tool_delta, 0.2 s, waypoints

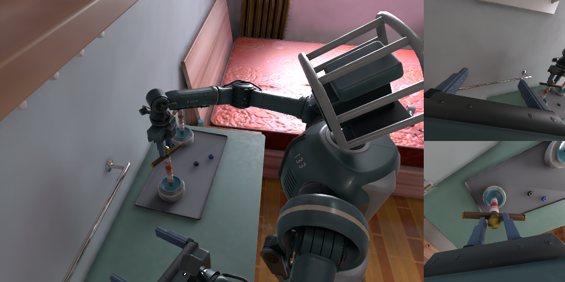R -169 739 764, 1 100 -1, 42 0 91, 36. L -134 532 263, -86 14 49, 51 16 85, 110. Base. Camera 1769, 0 68 74, 100 0 0

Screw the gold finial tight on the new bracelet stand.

R500500500500501445500 L500500500 B500500500
